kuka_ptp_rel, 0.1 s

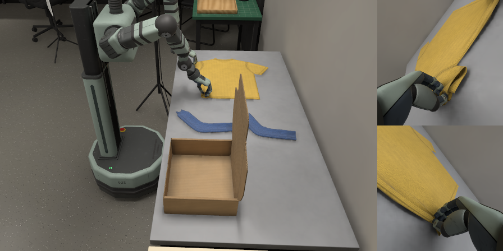R joints 121 21 33 119 36 30 -3, 489 -152 792, 0 1 -100, 100 -1 0, 1, tips 14 36 101, 17 48 104, 3 50 104, -10 49 102. L joints 134 -12 11 136 11 38 21, 409 145 792, -1 0 -100, -100 0 1, 1, tips 13 -36 102, 18 -48 104, 3 -51 104, -10 -50 102. Torso joints 652. Base. Camera 458 -1559 1702, -3 78 -63, 100 3 0

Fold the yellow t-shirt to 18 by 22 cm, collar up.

R: PTP_REL {A1 -0.01, A2 -0.01, A3 0.01, A4 -0.08, A5 -0.02, A6 -0.05, A7 -0.03}
R: GRIP(0.0)
L: PTP_REL {A1 -0.03, A2 0.05, A3 -0.05, A4 -0.18, A5 -0.07, A6 -0.15, A7 -0.13}
L: GRIP(0.0)
